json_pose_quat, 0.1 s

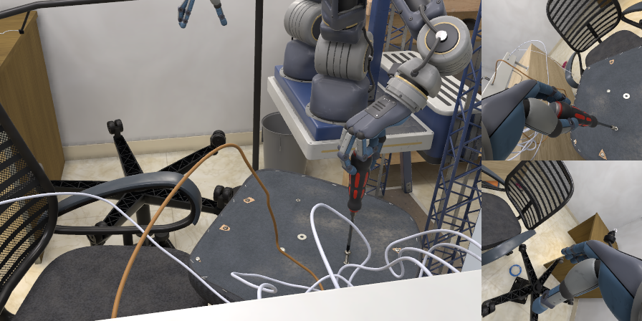R 521 8 951, 0 0 -100, 100 0 0, 81, tips 13 -10 103, 18 89 104, 3 90 105, -11 90 102. L 338 581 873, 4 2 -100, -98 -18 -4, 21, tips 12 -20 104, 19 -53 105, 4 -55 105, -8 -36 47. Camera 650 1224 1289, -16 -84 -51, -98 18 1
{"right": {"position": [0.521, 0.008, 0.951], "rotation": [0.000, -0.707, -0.707, 0.001], "gripper": 0.081, "thumb": [0.013, -0.010, 0.103], "index": [0.018, 0.089, 0.104], "middle": [0.003, 0.090, 0.105], "ring": [-0.011, 0.090, 0.102]}, "left": {"position": [0.338, 0.581, 0.873], "rotation": [0.021, -0.767, 0.641, -0.009], "gripper": 0.021, "thumb": [0.012, -0.020, 0.104], "index": [0.019, -0.053, 0.105], "middle": [0.004, -0.055, 0.105], "ring": [-0.008, -0.036, 0.047]}}

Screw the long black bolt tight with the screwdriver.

{"right": {"rotation": [0.000, -0.707, -0.707, 0.000]}, "left": {"position": [0.338, 0.582, 0.873], "rotation": [0.022, -0.903, 0.429, -0.003], "gripper": 0.007, "thumb": [0.013, -0.042, 0.097], "index": [0.018, -0.046, 0.103], "middle": [0.005, -0.041, 0.098]}}
